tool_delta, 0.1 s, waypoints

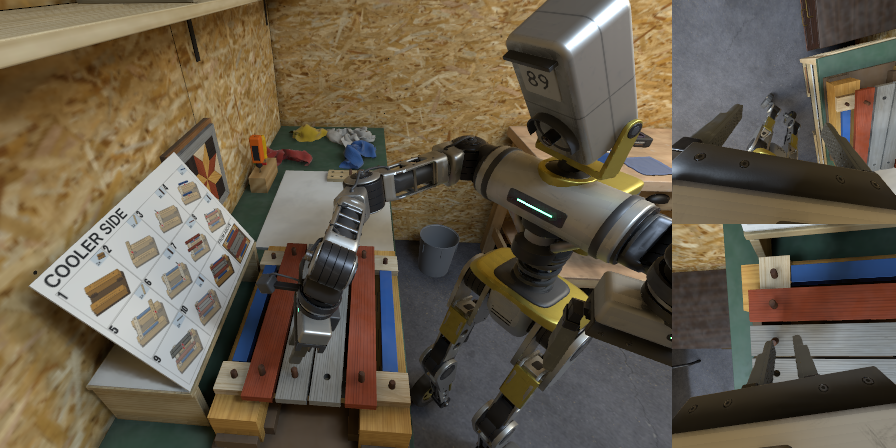R -78 540 351, -34 94 -4, -11 0 99, 26. L 289 348 182, 0 100 0, -86 0 51, 110. Base. Camera 737, -1 60 80, 100 1 0

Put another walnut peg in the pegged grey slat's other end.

R496527490500501499500 L499501500500500500500 B500500500
